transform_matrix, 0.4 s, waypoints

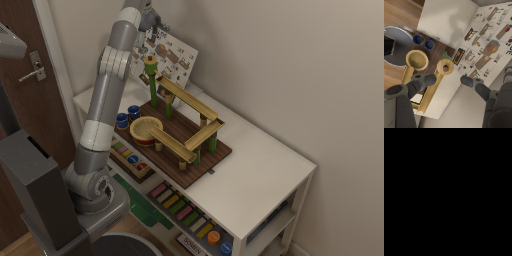R 616 321 371, 6 3 -100, 92 39 6, 52, tips 0 -38 163, 30 124 157, 0 38 167, -30 125 157. Base. Camera -287 -853 1371, 49 50 -71, 71 -70 0
matrix: -0.389 0.919 0.056 0.616 0.921 0.388 0.026 0.321 0.002 0.062 -0.998 0.371; gripper: 0.052; thumb: 0.000 -0.038 0.163; index: 0.030 0.124 0.157; middle: 0.000 0.038 0.167; ring: -0.030 0.125 0.157
base: 0.000 0.000 0.000

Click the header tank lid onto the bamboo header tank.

matrix: -0.389 0.920 0.055 0.616 0.921 0.388 0.023 0.321 0.000 0.060 -0.998 0.398; gripper: 0.062; thumb: 0.000 -0.045 0.168; middle: 0.000 0.040 0.169; ring: -0.030 0.124 0.158
